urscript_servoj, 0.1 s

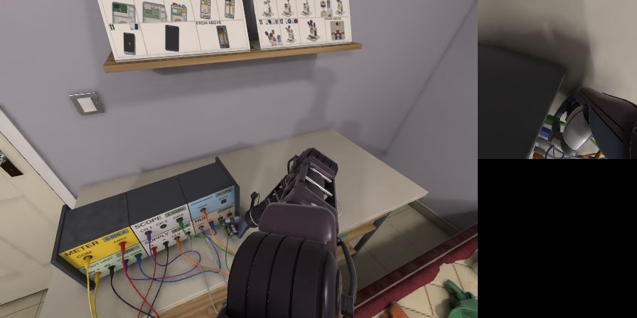R joints 160 102 132 81 -137 -31 21, 308 -432 839, 91 40 -6, -7 1 -100, 0, tips 13 29 90, 16 45 92, 6 37 53, -8 34 48, -18 34 44. Torso joints 770. Base. Head -66 39. Camera 83 -82 1503, 31 -71 -63, -92 -40 0
servoj([2.7918, 1.7795, 2.3065, 1.4082, -2.3982, -0.5430, 0.3623])
rq_move(255)
set_thumb([0.013, 0.029, 0.090])
set_index([0.016, 0.045, 0.092])
set_middle([0.006, 0.037, 0.053])
set_ring([-0.008, 0.034, 0.048])
set_little([-0.018, 0.034, 0.044])
set_torso([0.770])
set_base([0.000, 0.000, 0.0000])
set_head([-1.1592, 0.6814])

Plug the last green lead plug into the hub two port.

servoj([2.7953, 1.7793, 2.3061, 1.4074, -2.4016, -0.5419, 0.3669])
set_thumb([0.017, 0.046, 0.080])
set_index([0.019, 0.028, 0.079])
set_ring([-0.008, 0.035, 0.048])
set_base([0.000, 0.000, -0.0002])
